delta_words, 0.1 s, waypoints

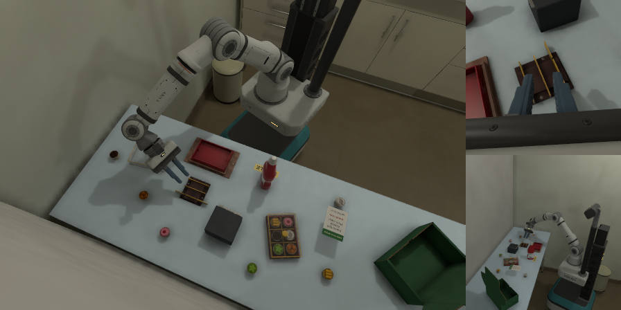R -152 833 352, 59 66 -46, -64 5 -77, 23. Base. Camera 1618, 2 88 47, 100 -3 0

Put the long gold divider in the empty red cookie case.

R right 3 down 4 near 10 tipnear 1 ccw 5 tipright 1 B500500500
